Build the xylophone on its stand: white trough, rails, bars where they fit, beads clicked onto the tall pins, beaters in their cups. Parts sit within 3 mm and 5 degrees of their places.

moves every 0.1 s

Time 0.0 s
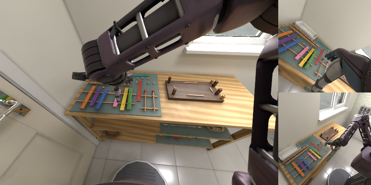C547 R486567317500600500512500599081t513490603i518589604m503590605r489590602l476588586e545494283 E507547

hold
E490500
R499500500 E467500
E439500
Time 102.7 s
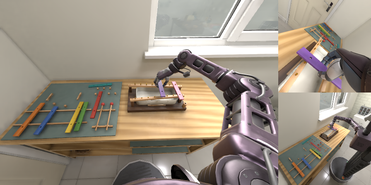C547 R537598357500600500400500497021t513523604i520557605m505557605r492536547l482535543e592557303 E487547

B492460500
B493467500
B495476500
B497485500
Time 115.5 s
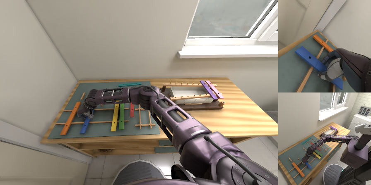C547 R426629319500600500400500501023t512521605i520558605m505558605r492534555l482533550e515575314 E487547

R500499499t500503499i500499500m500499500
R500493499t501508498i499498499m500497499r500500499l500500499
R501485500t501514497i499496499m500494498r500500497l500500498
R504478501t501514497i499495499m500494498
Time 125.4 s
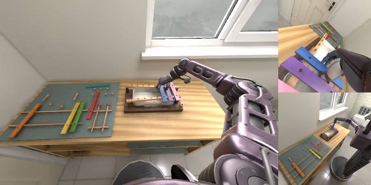C547 R542609357499600500400499496022t512523604i520557605m505557605r492536547l482535543e594560302 E487547

Rt500498500i500502500m500502500
R497498499t500496500i500505500m500504500
R497492499m500504500
R497483500500501500500m500502500
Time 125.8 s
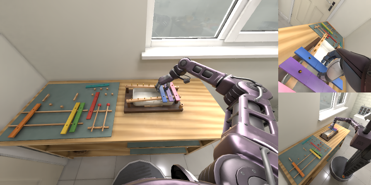C547 R541608357499600499400499496029t512519605i520561605m505561605r492536547l482535543e594560302 E487547

R494475505500505500500
R489473510500511500500t500498500m500501500r500500503l500500502
R483478516500516500500r500499503l500499503
R480488518500519500500r500498506l501498505
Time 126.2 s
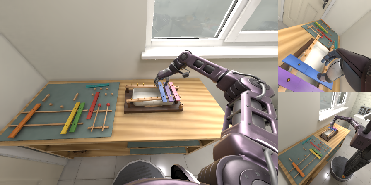C547 R537599361499600499400499508032t512517604i520562605m505562605r492535549l482535544e592557304 E487547

R479496520500521500500r500499503e490494509
R479500520500521500500t501500500l500500502e490494508
R479502520501521500500r500500502l500500501
R479505520501521499500l500500502
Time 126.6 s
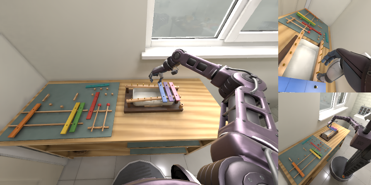C547 R530598369499600499407500536033t513517605i520562605m505562605r492534552l482533548e588554307 E487547

R479507520501521499500
R478508520500521500500r500500502
R478510520500521500500
R479511520501521500500
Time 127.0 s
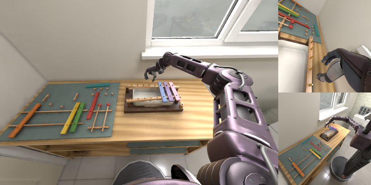C547 R521601377499600499421500561033t513517605i520562605m505562605r492534555l482533550e581554312 E487547

R479512520501521499500
R479512520501521500500
R478514520501521500500
R479516519501521499500e469501512
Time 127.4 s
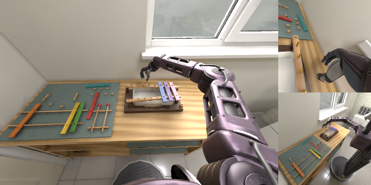C547 R513606385499600499441500581033t513517605i520562605m505562605r492534555l482533550e571555317 E487547

R479517520501521499500
R479517520500521499500
R480519519500521500500
R481519517501520500500
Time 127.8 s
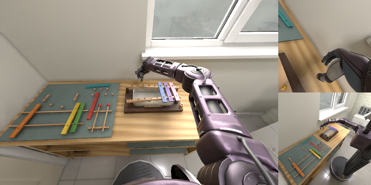C547 R506614394500600499466501594033t513517605i520562605m505562605r492534555l482533550e556558321 E487547

R485519514501516499500
R488517511501512499500
R492515507500509499500
R495511504
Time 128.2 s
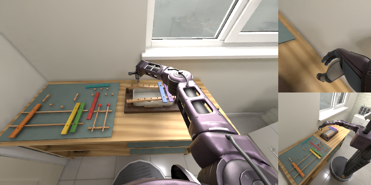C547 R501621399500600500483500599033t513517605i520562605m505562605r492534555l482533550e544563322 E487547

R497506501500502500500
R499502499
hold
hold
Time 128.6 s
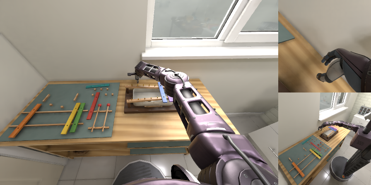C547 R500623399500600499485501599033t513517605i520562605m505562605r492534555l482533550e542564322 E487547

hold
B500503500
B502510500
B504521500
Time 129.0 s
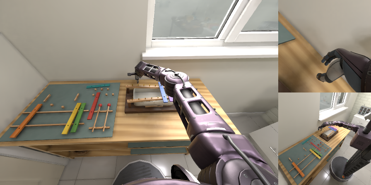C547 R500622399500600500485500599033t513517605i520562605m505562605r492534555l482533550e541564322 E487547

B506532500
B507543500
B509552499
B511559499
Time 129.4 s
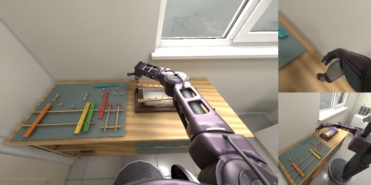C547 R500622399500600500485500599033t513517605i520562605m505562605r492534555l482533550e544564322 E487547

B512564499
B512568500
B512569500
B512569500
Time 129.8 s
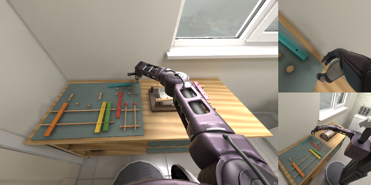C547 R500622399500600500485500599033t513517605i520562605m505562605r492534555l482533550e545564322 E487547

B512566499
B511562499
B510555499
B508547500
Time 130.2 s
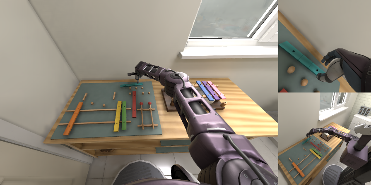C547 R501622399500600500485500599033t513517605i520562605m505562605r492534555l482533550e545564322 E487547

B507538500
B505526500
B503515500
hold
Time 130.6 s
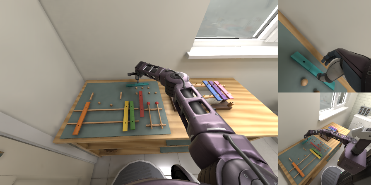C547 R501622399500600500485501599033t513517605i520562605m505562605r492534555l482533550e543564322 E487547

hold
hold
hold
hold
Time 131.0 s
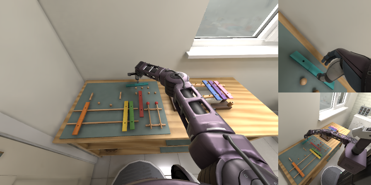C547 R500622399500600500485500599033t513517605i520562605m505562605r492534555l482533550e542564322 E487547

hold
R500499499
hold
hold
hold
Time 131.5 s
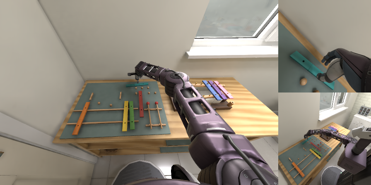C547 R500622399500600500485500599033t513517605i520562605m505562605r492534555l482533550e542564322 E487547

R498506498
R498513498
R498519498501500500500
R499521499
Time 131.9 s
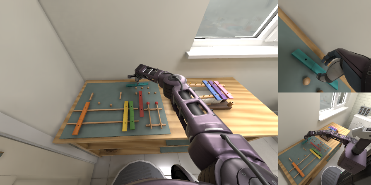C547 R500628399500600500485500599033t513517605i520562605m505562605r492534555l482533550e540566321 E487547

R498517499
R499512499
R499505499
hold
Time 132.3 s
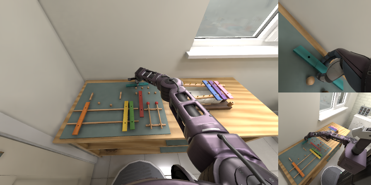C547 R500632399500600500485500599033t513517605i520562605m505562605r492534555l482533550e538570320 E487547

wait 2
Rt500505500i500495500m500495500
R500500499
Rt500505500i500495500m500495500
Rt500505500i500495500m500495500
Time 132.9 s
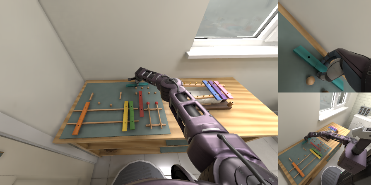C547 R500632399500600500485500599025t513520605i520558605m505558605r492534555l482533550e538570320 E487547

Ri500495500m500495500
R499499499t500502500i499499500m500499500
R499493499t500508498i499498499m500498499r500500499l500500499
R500484498t501513496i499496498m500496497r500500497l500500498
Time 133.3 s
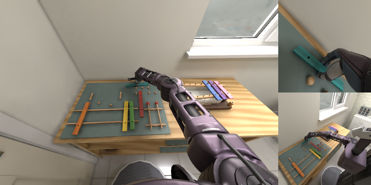C547 R500632399500600500485500599023t513520605i520556606m505556606r492534555l482533550e538570320 E487547

R503474496500498500500t501515496i499494498m500494497l501500498
R508469493500494500500i499492498m500492497l501500498
R516468488500487500500r500500498l501501498
R523470482500482500500r500500498l500500498e551479497
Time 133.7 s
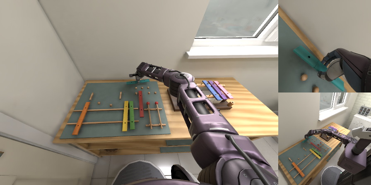C547 R503621397500600500477500597021t513522604i520556605m505556605r492534552l483533547e549563321 E487547

R528474478500479500500r500500498l500500498
R528477477500478500500
R528480478500478500500r500500498l500500498
R528481479500478500500
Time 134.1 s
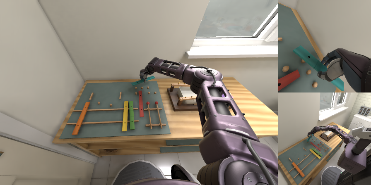C547 R514612389500600501451499587021t513522604i520556605m505556605r492534550l482533545e568557318 E487547

R528483478499478500500
R528484478499478500500r500501498l500501499
R527485478499478500500
R528486478500478500500
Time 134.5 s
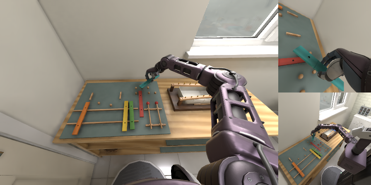C547 R525606381500600501428500569021t513522604i520556605m505556605r492535548l482534543e581556312 E487547

R528487478500478500500
R528487478499477500500r499501499l500501499
R528488478499477500500
R528489479499478500500
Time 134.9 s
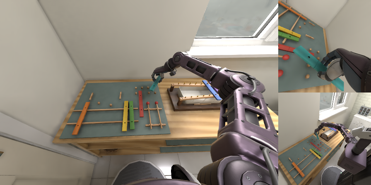C547 R536601372500600501410500545021t513522604i520556605m505556605r491535547l482535543e590556306 E487547

R528491479500478500500e514497488
R528491479500478500500
R526493479499479500500
R525495480499480500500
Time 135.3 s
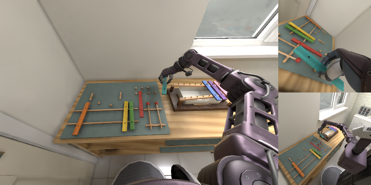C547 R547599364500600501401500517021t513522604i520556605m505556605r491535547l482535542e595556302 E487547

R521498483499483500500
R517501487500486500500e505499495
R511504491500491500500e503497498
R506505494500495500500e502497499
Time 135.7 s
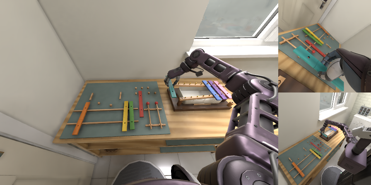C547 R554598359499600501400499498021t513522604i520556605m505556605r491535547l482535542e597555299 E487547

hold
R500501498499499499500
hold
hold
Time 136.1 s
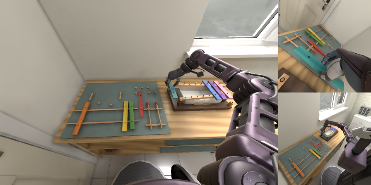C547 R555599358500600500400500496021t513522604i520556605m505556605r491535547l482535542e597555300 E487547

hold
B499497500
B498490500
B496479500
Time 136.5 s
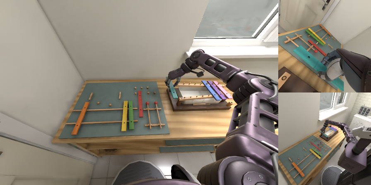C547 R555599359500600500400500496021t513522604i520556605m505556605r491535547l482535542e597555300 E487547

B494467500
B492457501
B490450501
B489444501
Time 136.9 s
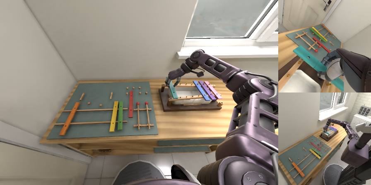C547 R555599359500600500400500496021t513522604i520556605m505556605r491535547l482535542e594555299 E487547

B489441501
B489441501
B489443500
R498499499501500500500 B490448500
